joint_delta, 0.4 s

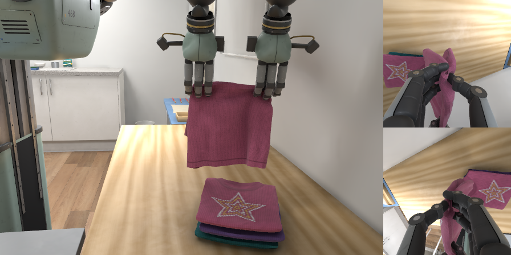R joints 108 24 -111 84 -59 27 -114, 608 -51 296, 0 35 -94, 0 -94 -35, 1, tips 0 -5 143, 23 1 144, 0 14 147, -23 6 144. L joints 124 -19 -120 87 -74 39 95, 445 -50 295, 0 35 -94, 0 94 35, 4, tips 0 7 143, 23 -6 144, 0 -15 147, -23 -8 145. Torso joints 826. Base. Camera 473 -783 398, -6 96 -27, 100 7 3

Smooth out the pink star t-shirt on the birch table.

R500500500500500500500499t500510495i500500500m500488496r500498500 L500499500499500500500496t500488494i500502499m500510497r500504499 B500500500
